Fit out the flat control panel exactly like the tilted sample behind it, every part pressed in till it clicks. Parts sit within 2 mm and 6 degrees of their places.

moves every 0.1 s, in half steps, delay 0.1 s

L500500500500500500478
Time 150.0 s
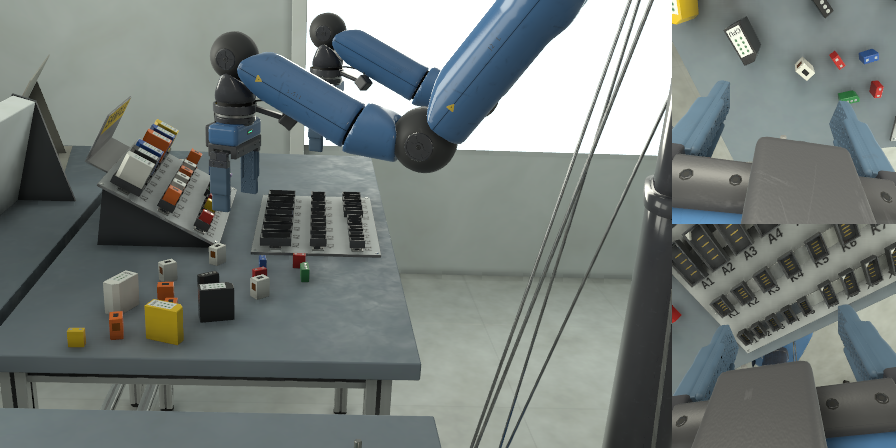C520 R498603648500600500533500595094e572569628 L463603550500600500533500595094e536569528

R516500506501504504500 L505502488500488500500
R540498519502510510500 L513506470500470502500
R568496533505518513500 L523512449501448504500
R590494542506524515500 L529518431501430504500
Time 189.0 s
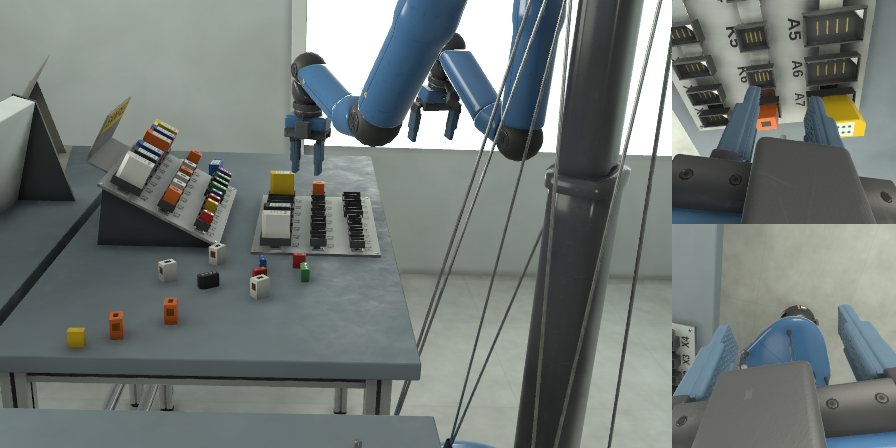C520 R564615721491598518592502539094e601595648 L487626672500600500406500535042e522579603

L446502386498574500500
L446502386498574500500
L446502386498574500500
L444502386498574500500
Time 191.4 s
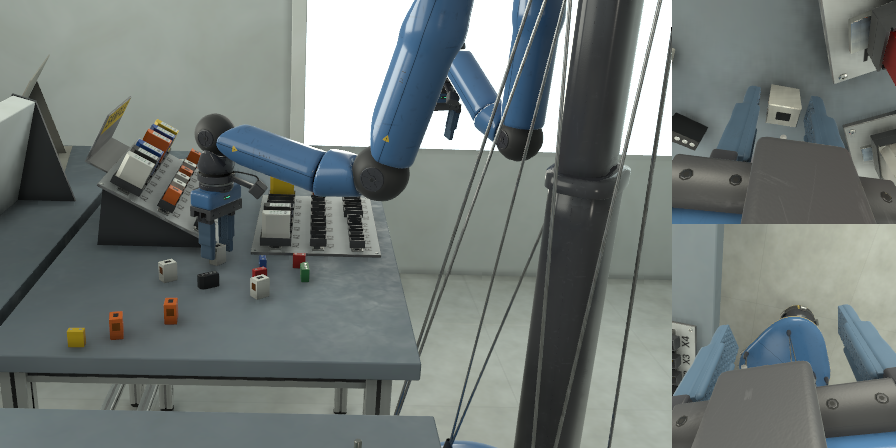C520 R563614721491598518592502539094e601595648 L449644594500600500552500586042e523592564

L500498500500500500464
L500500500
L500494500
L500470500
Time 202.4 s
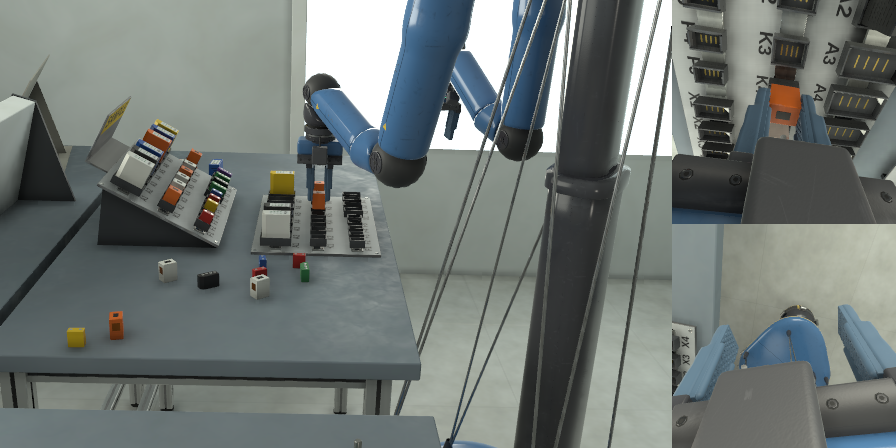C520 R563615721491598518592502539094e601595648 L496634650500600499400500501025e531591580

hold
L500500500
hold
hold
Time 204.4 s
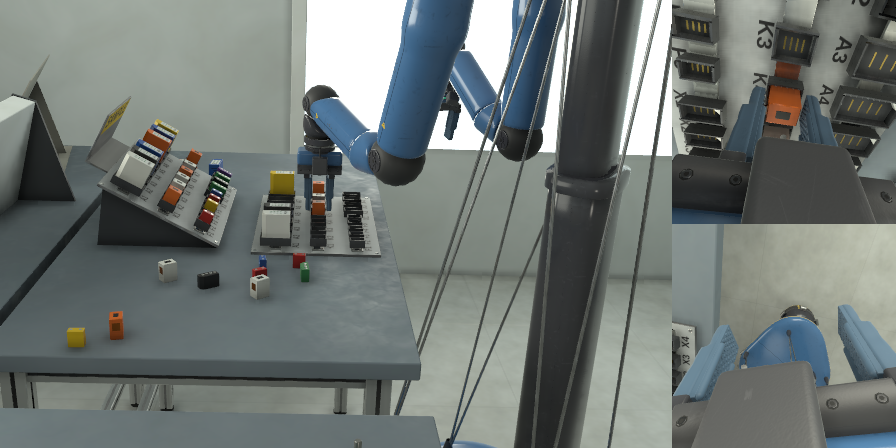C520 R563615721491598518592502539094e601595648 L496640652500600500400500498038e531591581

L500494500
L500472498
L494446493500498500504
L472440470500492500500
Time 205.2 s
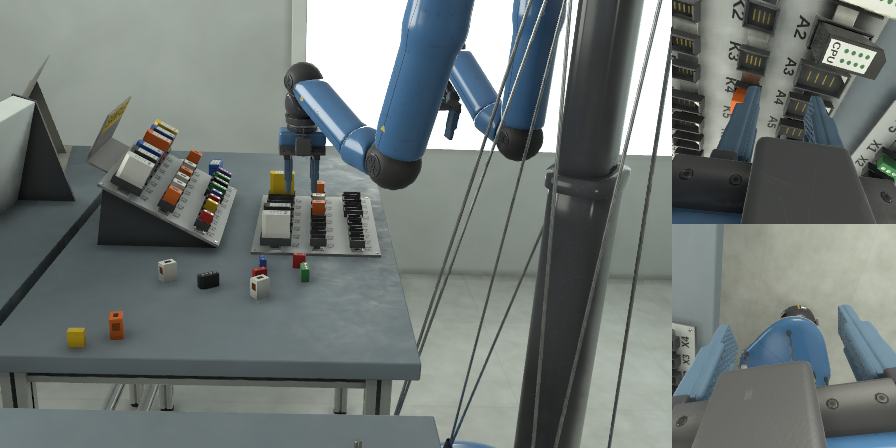C520 R564615721491598518592502539094e601595648 L485626638500600501401500487042e529591577

L422500406500478502500
L420500406499478502500
L420500406499476502500
L421502404498476500500
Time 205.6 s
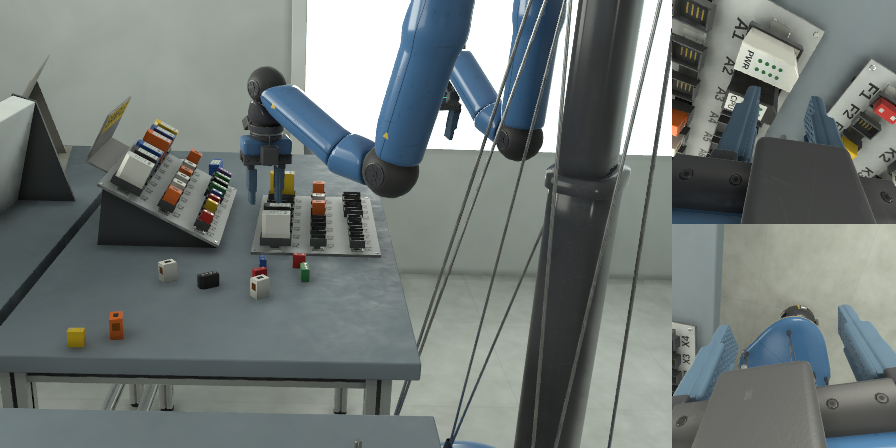C520 R564614721491598518592502539094e601595648 L467626618498600502405499470042e528592570

L421502404498478499500
L419504404498478499500
L419508404498476499500
L419514404498476499500
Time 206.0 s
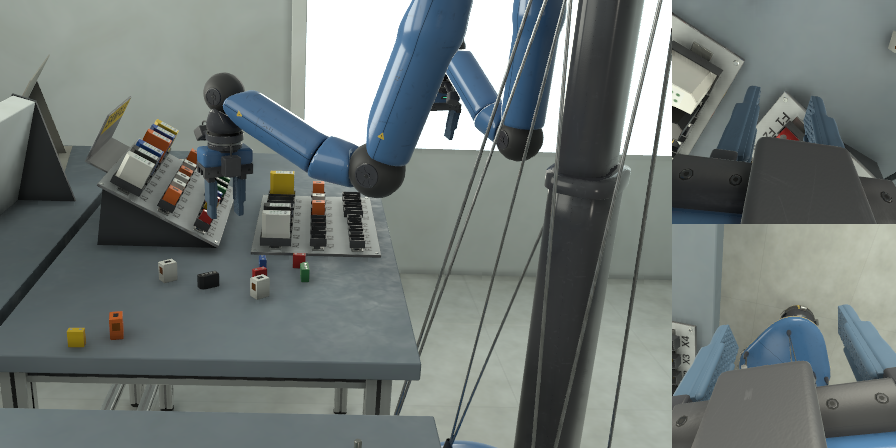C520 R564614721491598518592502539094e601595648 L450627597500600501411500454042e521592566

L422520408498478500500
L431522418498480500500
L442524430499484502500
L459526450499490502500
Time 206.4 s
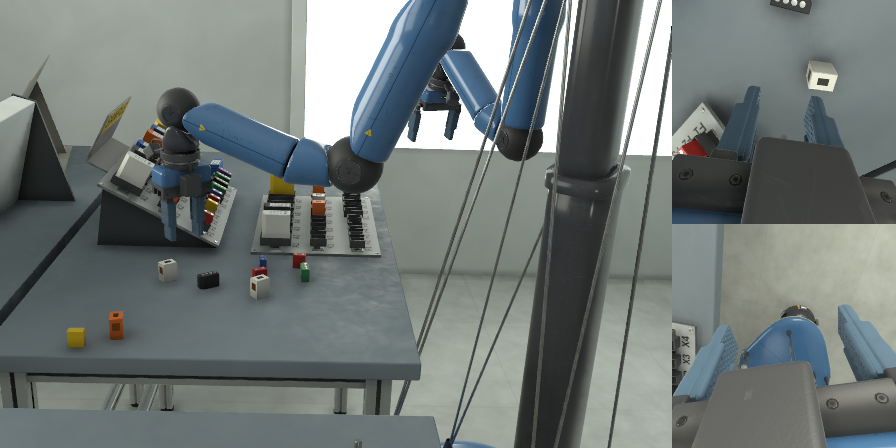C520 R563614721491598518592502539094e601595648 L434631578501600501420501440042e512589563

L474526471498494500500
L489516488498496500500
hold
hold
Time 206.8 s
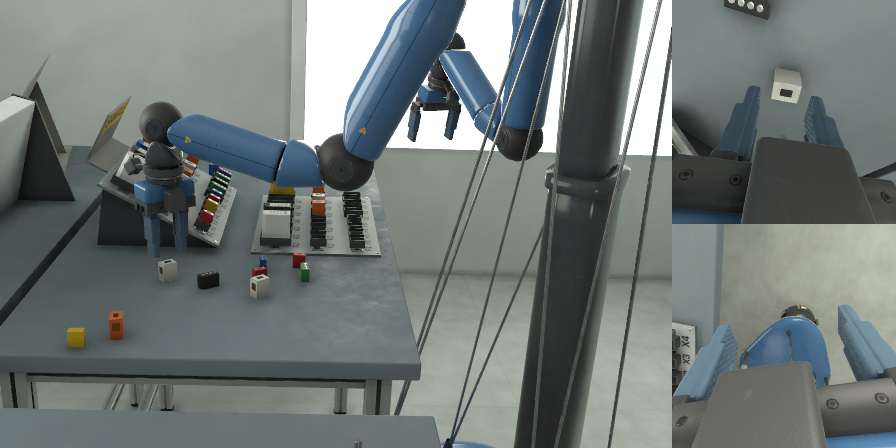C520 R563614721491598518592502539094e601595648 L430635573501600500423500437042e508587561

hold
L500520498
L499538494
L499540496500502500500
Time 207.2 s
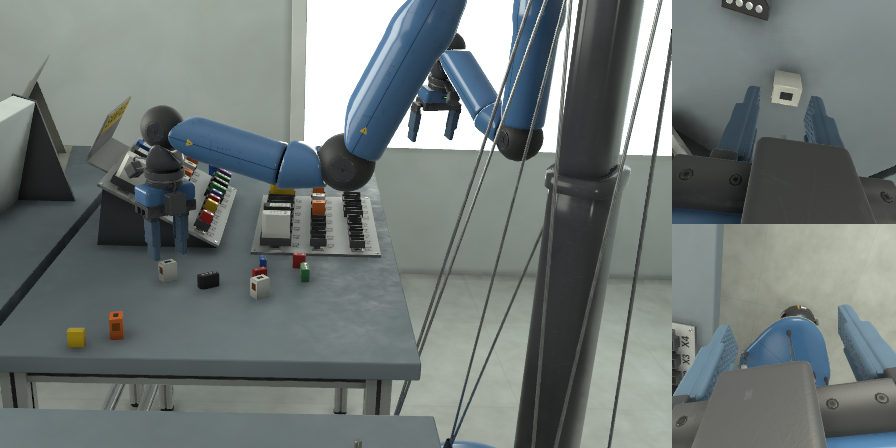C520 R564614721491598518592502539094e601595648 L430638572500600500423500437042e508588561

L500532498500502502460
L500518500500500502460
L500506500500500500460
hold
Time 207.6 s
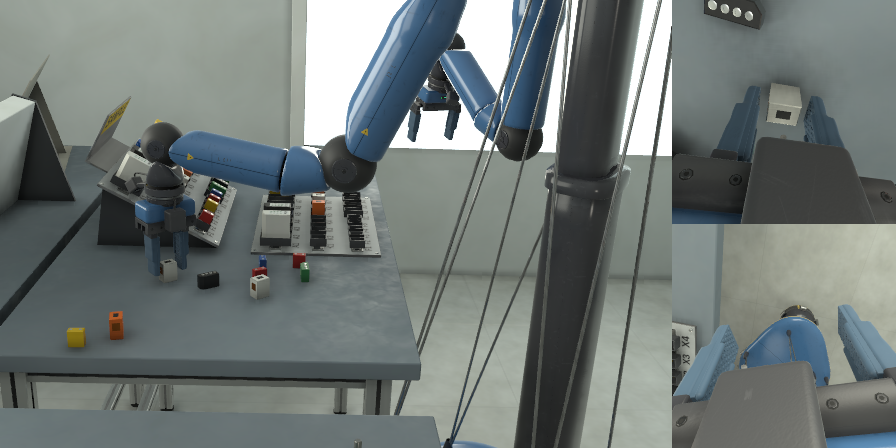C520 R563614721491598518592502539094e601595648 L429644572500600500422500437042e509588561

L500498500500500500460
L500498500500500500473
L504496499
L515476501
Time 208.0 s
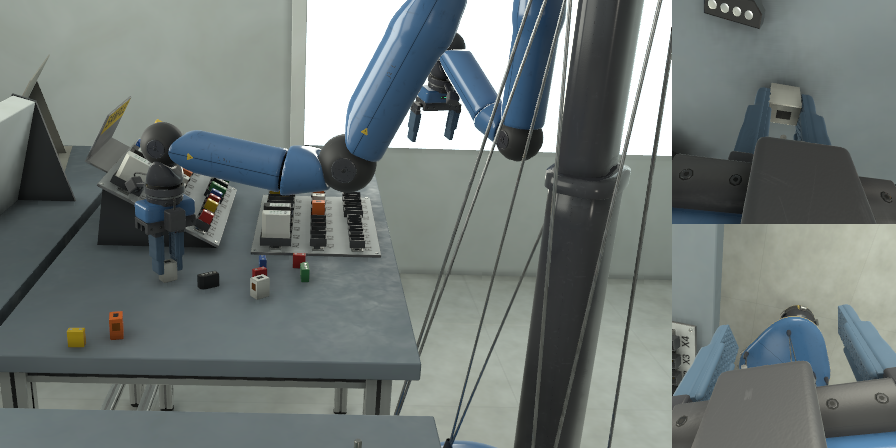C520 R563614721491598518592502539094e601595648 L429644572500600500422500437025e509588561

L533456500500504500500
L568454502500510500500
L602464506500516500500
L621478514500518498500
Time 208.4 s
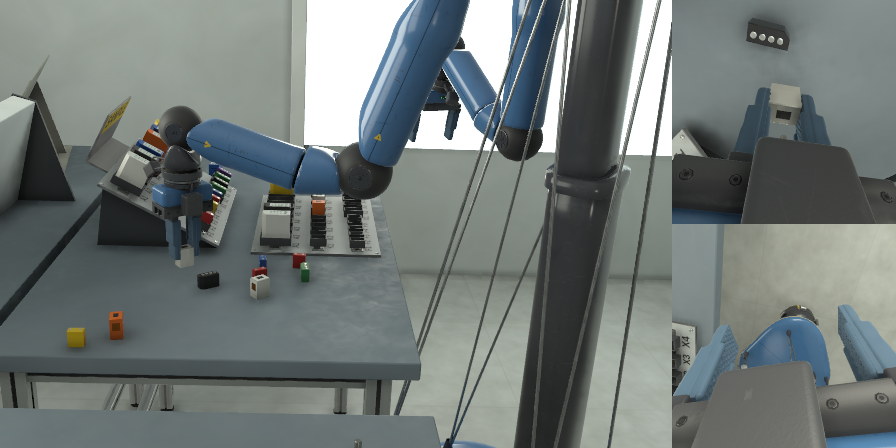C520 R563615721491598518592502539094e601595648 L440636572499600500419499441025e516590560

L625488521500520498500
L622496534500522498500
L618498545501522498500
L609498560501524498500
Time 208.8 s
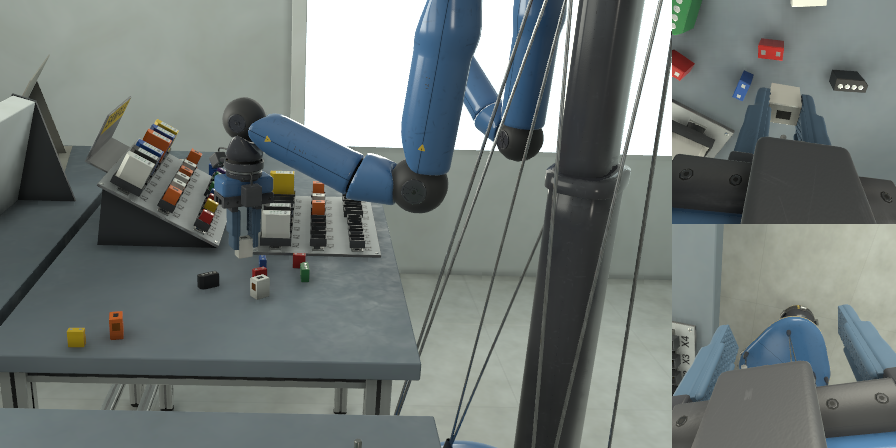C520 R564614721491598518592502539094e601595648 L466633578499600499411499455025e538595557

L600498574500526498500
L588498590500526498500
L574498601502524500500
L558498611501522498500
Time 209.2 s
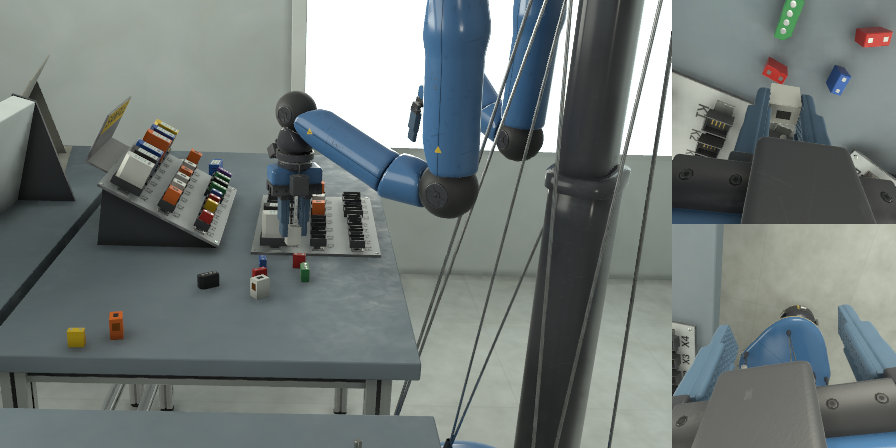C520 R564614721491598518592502539094e601595648 L487632596499600499404499472025e550595552

L543498617501522498500
L530498622501522498500
L520500625502520500500
L511502615502518500500
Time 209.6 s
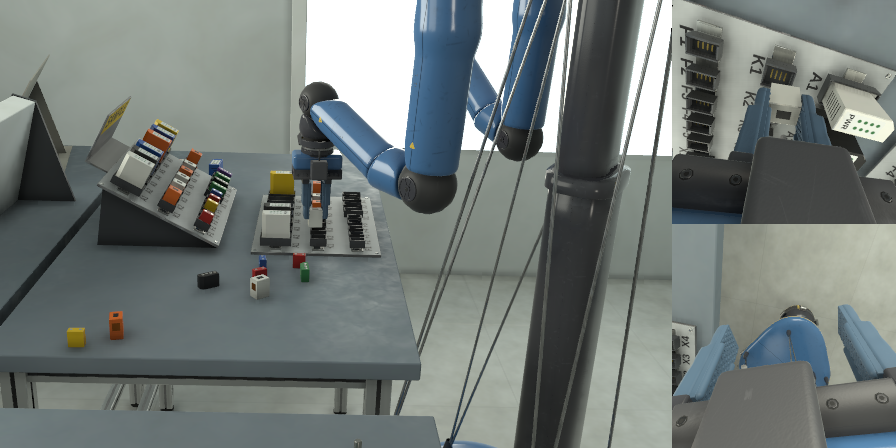C520 R563614721491598518592502539094e601595648 L495632621500600499401499488025e542595557

L505506598502514500500
L500514568502510500500
L499520539502506500500
L498514519
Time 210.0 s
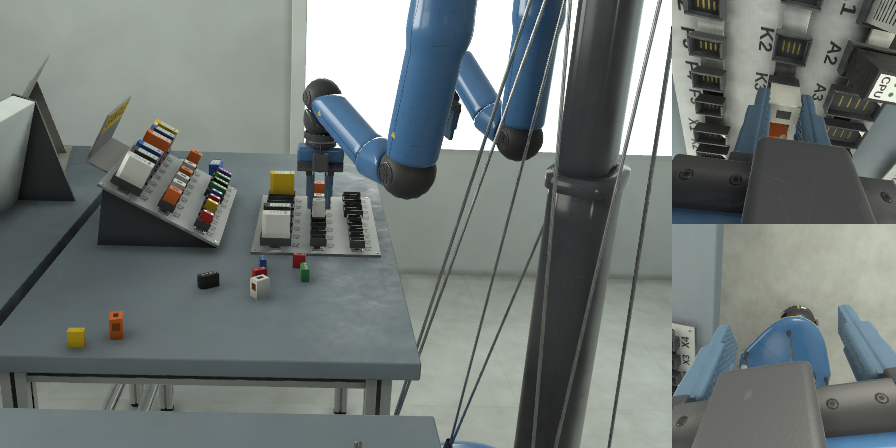C520 R564615721491598518592502539094e601595648 L496635639500600499400500498025e535593571

hold
hold
hold
L502504500
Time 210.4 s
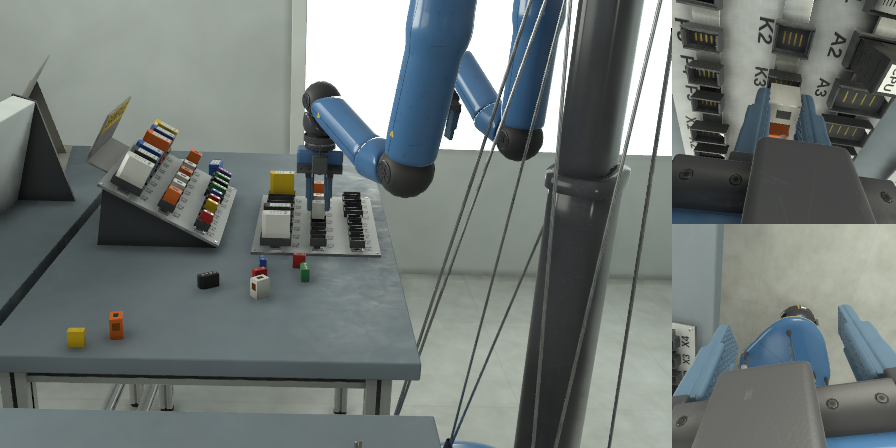C520 R564614721491598518592502539094e601595648 L496636641500600500400500498025e534593572

L502508501
L500510502
L500510500
L500512498
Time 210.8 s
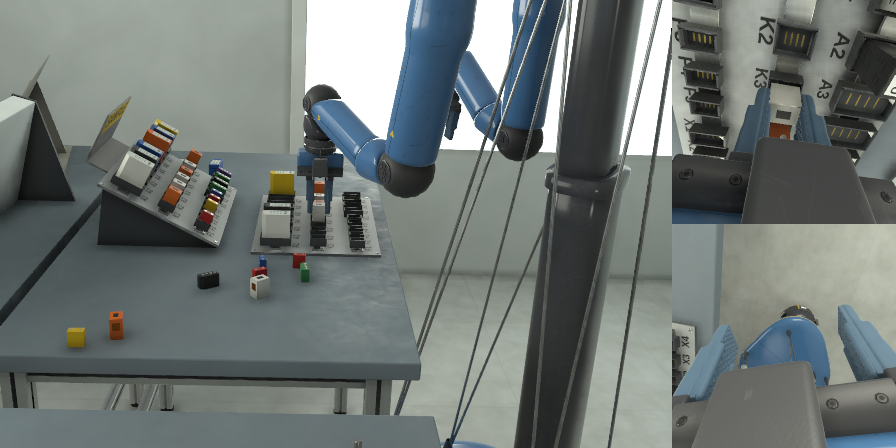C520 R564614721491598518592502539094e601595648 L496637641500600499400500498025e535593572

L500518500
L500522500
L500526500
L500524500
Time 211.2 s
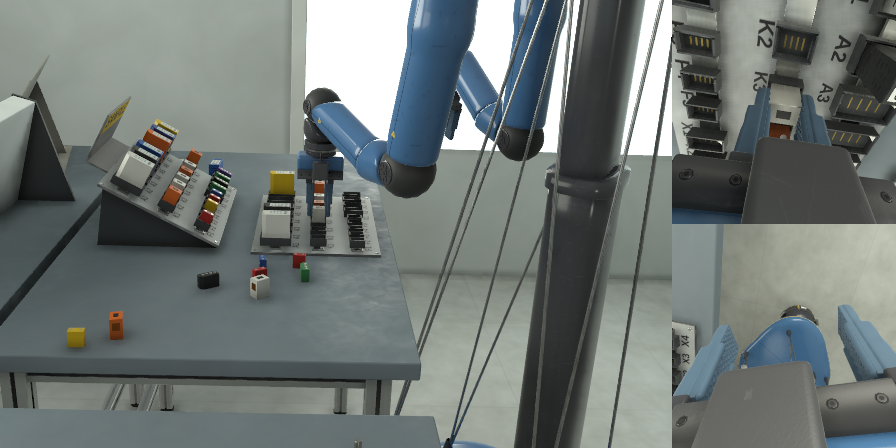C520 R564614720490598518592502539094e601595648 L497640641499600500400499498025e535593572

hold
hold
L500510500500500498510
L500502500500500498513
hold
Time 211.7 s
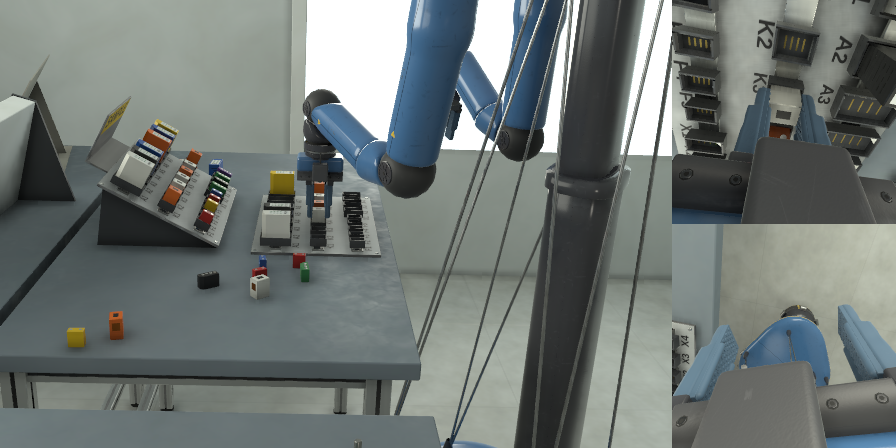C520 R564615721491598518592502539094e601595648 L496640641500600500400500498025e535593572

L500500500
hold
hold
hold
L500496500
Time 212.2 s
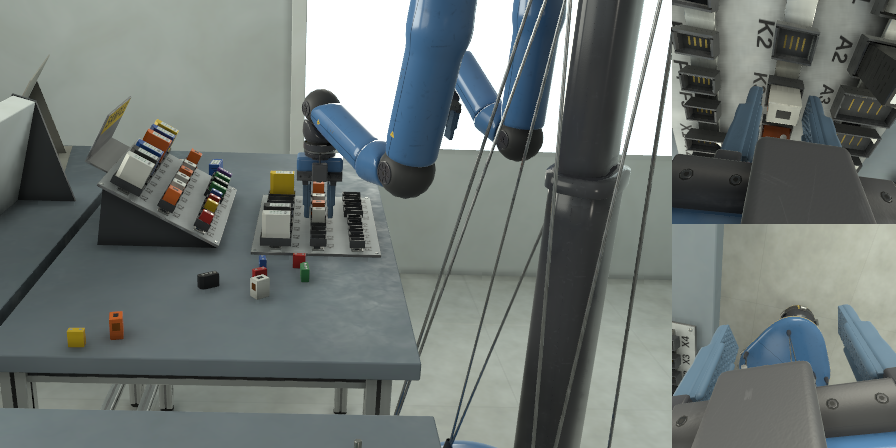C520 R564614721491598518592502539094e601595648 L496640641500600500400500498038e535593572

L501476498
L501456487500498500504
L500460451500488500500
L501476409500480500500
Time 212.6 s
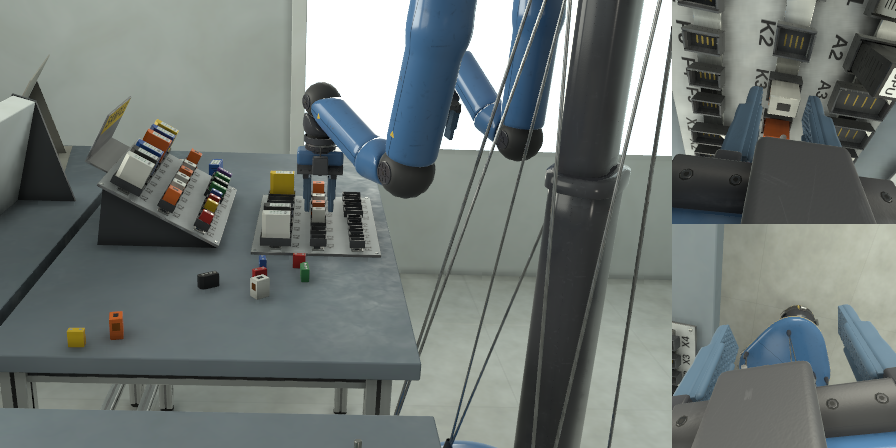C520 R563615721491598518592502539094e601595648 L496634638500600500400500496038e536594569

L497490387500476500500
L492496383500474500500
L486500384498472500500
L478502386498474500500
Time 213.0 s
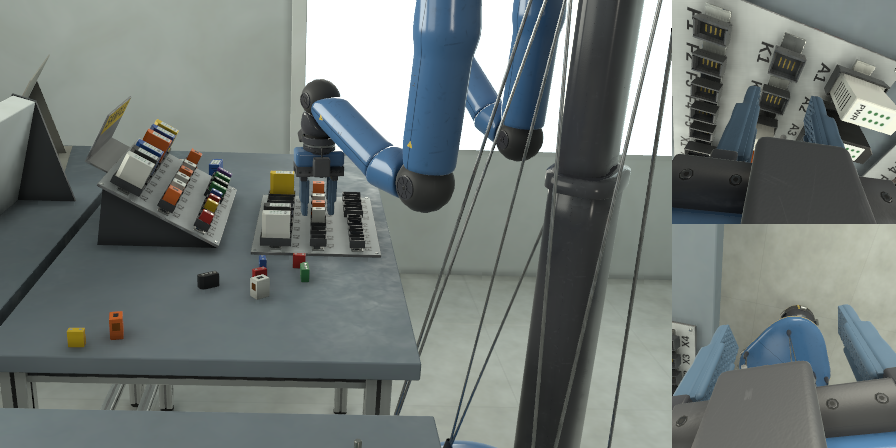C520 R564614721491598518592502539094e601595648 L496631618500600501402500480042e543595557

L473504387498474500500
L469502388498472500500
L463502390498472500500
L457502391498474500500
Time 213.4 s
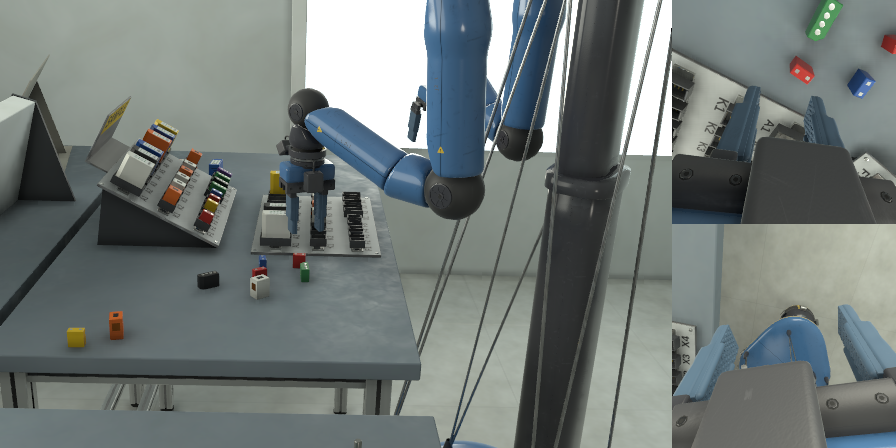C520 R564615721491598518592502539094e601595648 L490632593500600501408500461042e553594549

L452502394498474500500
L449502399498474500500
L450506411498478500500
L455510426498482500500
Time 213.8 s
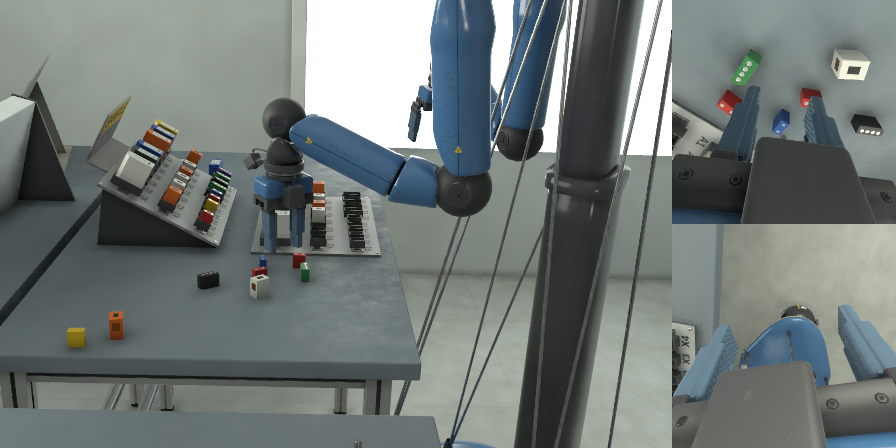C520 R564614721491598518592502539094e601595648 L480632570500600501417501444042e555594553

L467514448496486501500
L478518468497492503500
L490514486
hold
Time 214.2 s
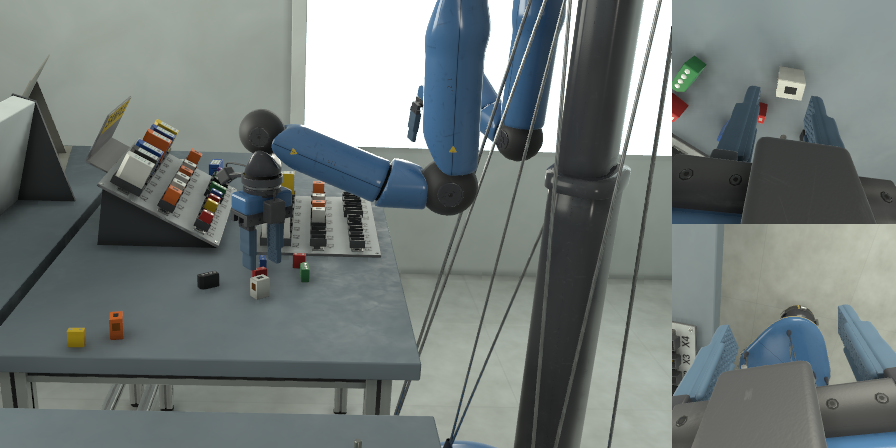C520 R563614721491598518592502539094e601595648 L473635559500600500424500435042e551595555

L500500500500500500500
hold
L500504498
L500520498
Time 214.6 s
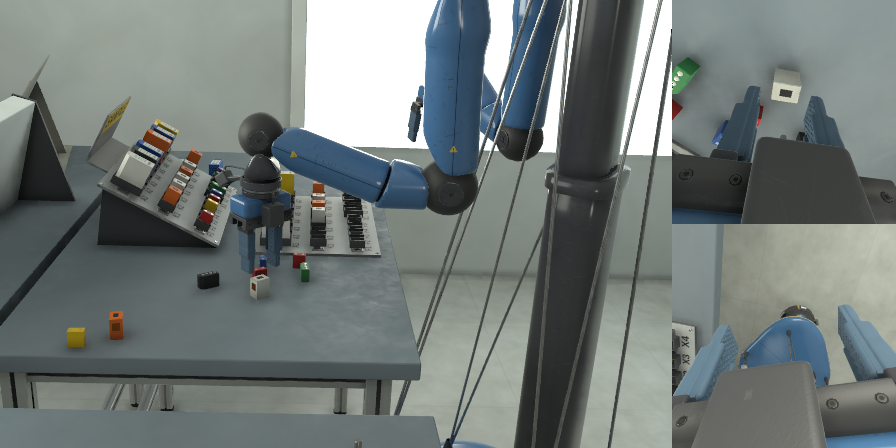C520 R564614721491598518592502539094e601595648 L473635558500600500424500435042e551595556

L500536498
L500538498
L500532500500500500460
L502518500500500500460
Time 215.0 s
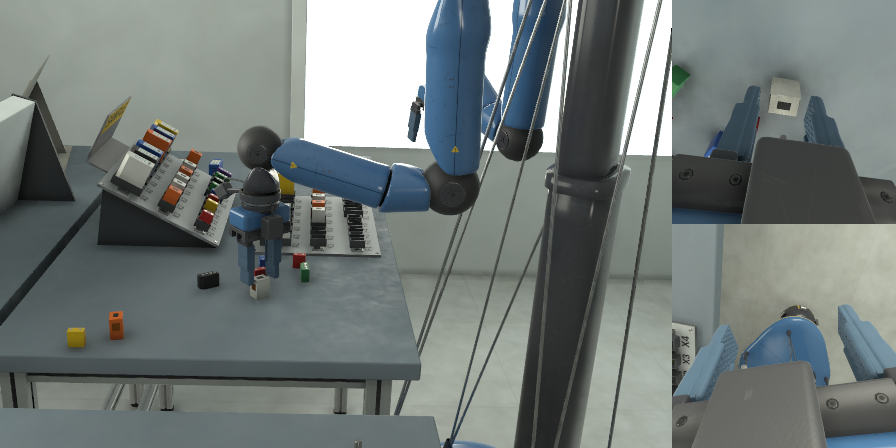C520 R564614721491598518592502539094e601595648 L472642558500600500424500435042e552595556

L500506500500500500460
L500500500
L500498500500500500467
hold
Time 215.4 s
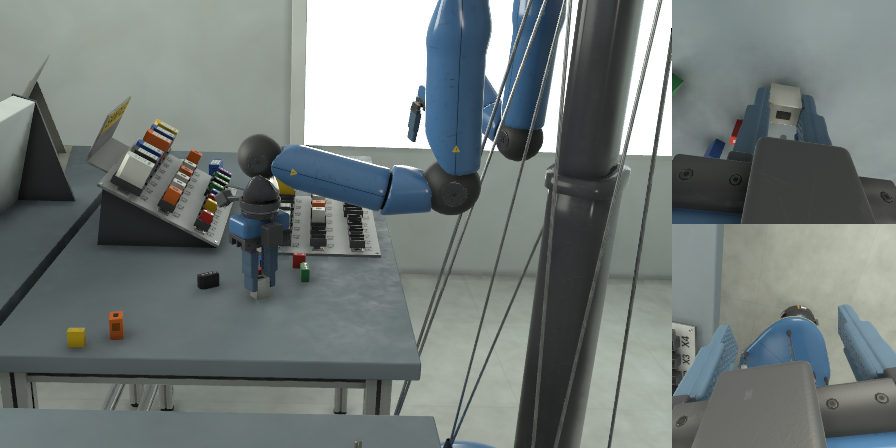C520 R564614721491598518592502539094e601595648 L472644558500600500424500435026e552595556

L500496502
L504476507500502500500
L511454518500506500500
L526450547500514500500
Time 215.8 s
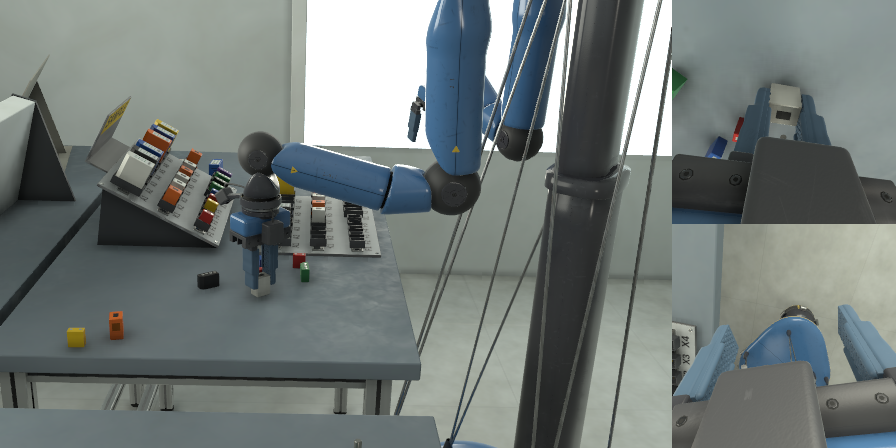C520 R563614721491598518592502539094e601595648 L473642559500600500423500436025e552595555

L542458578500522500500
L548472595500528500500
L548484604502530500500
L544490607501530498500
